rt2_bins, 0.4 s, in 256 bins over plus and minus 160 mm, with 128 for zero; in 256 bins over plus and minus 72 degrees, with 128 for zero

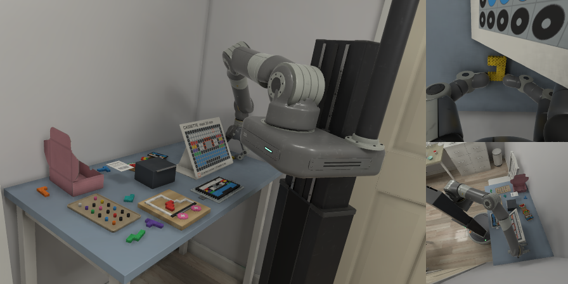R -127 -662 10, 4 -5 -100, 63 -77 7, 21, tips 0 -25 158, 30 116 164, 0 20 160, -30 119 162. Base. Camera 564 683 527, -37 -88 -29, -93 35 13

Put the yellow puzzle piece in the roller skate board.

0 128 128 131 128 128 128 244 128 128 128 128 125 130 128 128 128 128 126 129 128 128 128
